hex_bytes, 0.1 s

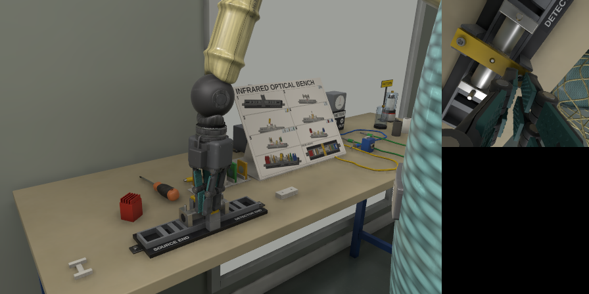R -27 354 678, -5 100 -5, 79 0 -61, 8. Camera 433, 0 32 95, 100 0 0

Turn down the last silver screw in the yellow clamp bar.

8008008008037FF82EF1F
